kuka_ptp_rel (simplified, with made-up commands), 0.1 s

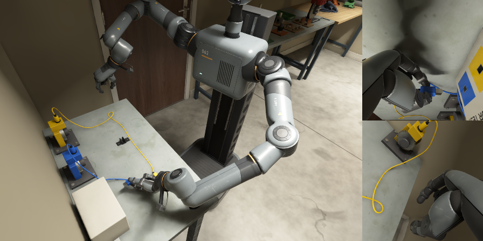R joints 95 115 -100 125 -116 67 -128, 450 -403 150, -12 -25 -96, 94 -33 -3, 19, tips 16 21 124, 26 71 125, 6 43 75, -13 40 67. L joints 61 50 -81 68 -37 43 -62, 661 35 54, 41 -91 -8, 31 6 95, 0, tips 17 -35 124, 25 -59 125, 6 -45 64, -14 -43 57. Torso joints 599. Base. Camera 881 416 769, -57 -45 -69, -65 75 5

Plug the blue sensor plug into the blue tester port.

R: PTP_REL {A1 -0.01, A2 -0.05, A3 -0.02, A4 -0.06, A5 0.00, A6 -0.03, A7 0.00}
R: GRIP(19.7)
L: PTP_REL {A1 0.09, A2 -0.88, A3 0.06, A4 -1.50, A5 0.65, A6 1.07, A7 -0.04}
L: GRIP(0.0)
